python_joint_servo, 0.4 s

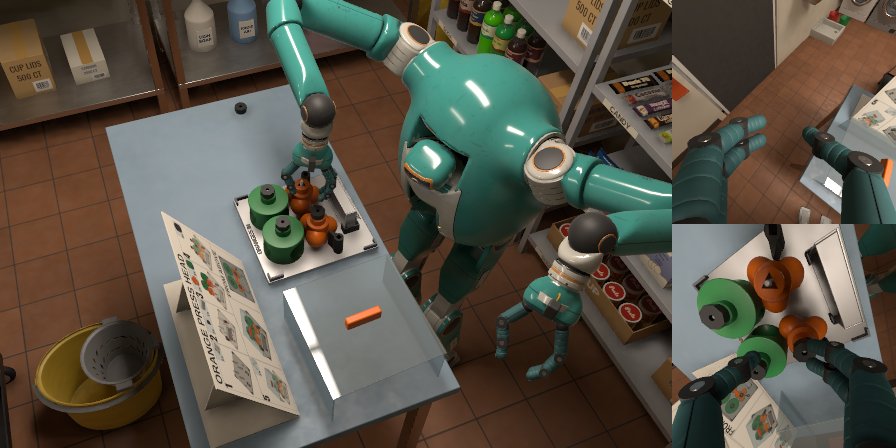R joints 116 65 -96 123 -79 70 118, 390 -136 166, 14 3 -99, -77 64 -9, 50, tips 0 -35 145, 12 33 146, -12 32 146. L joints 76 120 -45 112 -86 71 -50, 425 504 379, 65 20 -74, 31 -95 1, 39, tips 0 29 146, 12 -27 147, -12 -27 147. Torso joints 485. Base. Camera 984 696 1376, -39 -47 -79, -80 60 3
right.servo_j([2.016, 1.135, -1.682, 2.144, -1.383, 1.216, 2.053])
right.gripper.move(0.050)
right.move_thumb(0.000, -0.035, 0.145)
right.move_index(0.012, 0.033, 0.146)
right.move_middle(-0.012, 0.032, 0.146)
left.servo_j([1.323, 2.087, -0.790, 1.953, -1.495, 1.241, -0.865])
left.gripper.move(0.039)
left.move_thumb(0.000, 0.029, 0.146)
left.move_index(0.012, -0.027, 0.147)
left.move_middle(-0.012, -0.027, 0.147)
torso.move(0.485)
base.move(0.000, 0.000, 0.000)

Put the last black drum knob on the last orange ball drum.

right.servo_j([1.978, 1.483, -1.741, 2.320, -1.625, 1.185, 1.489])
right.move_thumb(0.000, -0.034, 0.145)
right.move_middle(-0.012, 0.033, 0.146)
left.servo_j([1.323, 2.086, -0.788, 1.954, -1.496, 1.243, -0.863])
left.gripper.move(0.040)
left.move_index(0.012, -0.028, 0.147)
left.move_middle(-0.012, -0.028, 0.147)
